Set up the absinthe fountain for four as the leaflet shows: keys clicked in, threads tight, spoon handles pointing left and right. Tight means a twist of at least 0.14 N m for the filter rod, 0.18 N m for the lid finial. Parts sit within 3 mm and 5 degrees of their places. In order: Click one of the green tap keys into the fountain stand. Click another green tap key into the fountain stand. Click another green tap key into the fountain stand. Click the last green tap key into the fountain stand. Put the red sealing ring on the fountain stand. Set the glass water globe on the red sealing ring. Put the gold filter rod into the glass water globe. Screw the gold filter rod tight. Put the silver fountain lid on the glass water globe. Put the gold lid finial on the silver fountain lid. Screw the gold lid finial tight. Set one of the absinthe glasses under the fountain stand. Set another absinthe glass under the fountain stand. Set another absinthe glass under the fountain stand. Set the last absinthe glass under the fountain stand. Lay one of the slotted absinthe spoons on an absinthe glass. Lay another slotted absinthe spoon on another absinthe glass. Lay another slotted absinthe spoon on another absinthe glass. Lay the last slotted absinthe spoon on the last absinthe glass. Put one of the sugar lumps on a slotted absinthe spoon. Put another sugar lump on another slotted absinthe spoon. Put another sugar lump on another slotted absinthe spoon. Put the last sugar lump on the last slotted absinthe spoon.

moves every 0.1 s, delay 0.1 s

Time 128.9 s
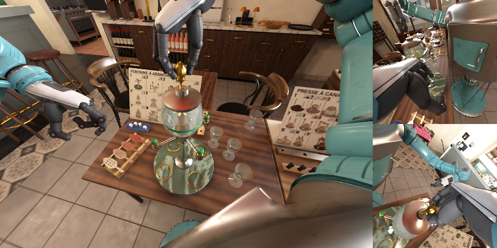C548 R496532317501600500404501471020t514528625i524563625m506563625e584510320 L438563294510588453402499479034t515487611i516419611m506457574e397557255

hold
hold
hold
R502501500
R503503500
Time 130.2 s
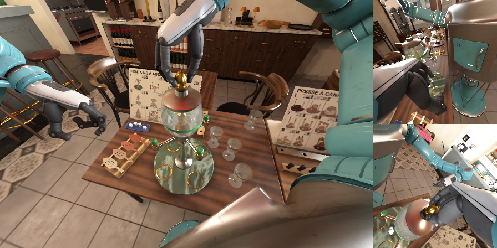C548 R497537316500600500404500471020t514528624i524563626m506563626e586512320 L438563294510588453402499478034t515487611i516419611m506457574e396557255

R500500500
hold
hold
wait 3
R501500501500522499500
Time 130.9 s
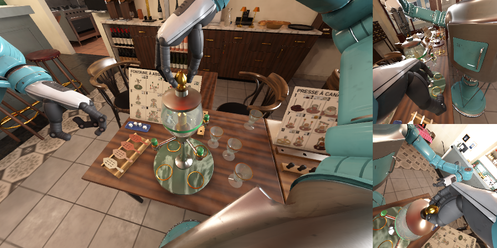C548 R497537316500600500404500471020t514528624i524563626m506563626e586512320 L438563294510588453402499478034t515487611i516419611m506457574e396557255

R501500501500544499500t502518495i499491497m500491496
R501500500500552500500t502519494i498490496m500490496e513480482
R500500500500553501500
R500500500501554500500
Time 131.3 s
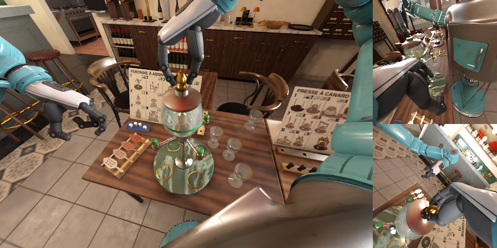C548 R497537317501600499402501520019t514529624i524563625m507563626e590508315 L438563294510588453402499478034t515487611i516419611m506457574e396557255

R500500500501554500500e480470491
R500500500501553500500e469473496
R500500501501553501500
R500500501501554501500
